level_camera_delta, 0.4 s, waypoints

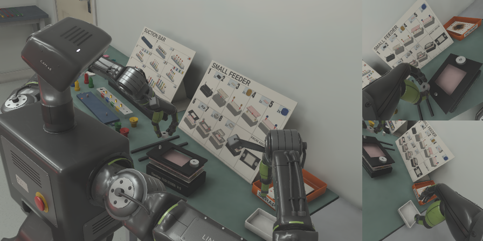R 243 597 716, 0 100 1, 29 -1 96, 40, tips 15 19 124, 24 74 125, 6 74 125, -10 40 66, -21 40 59. L -24 619 989, 1 100 1, -84 1 -54, 21, tips 15 -29 124, 24 -64 125, 6 -65 126, -10 -43 56, -22 -42 51. Base. Camera 1563, 2 50 87, 100 -5 0

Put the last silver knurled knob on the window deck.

R500500500500500500499t500500500m500499500r500500500l500500500 L477516491500469501485t501488497i499505498m500506498r500500500l501500500 B500500500
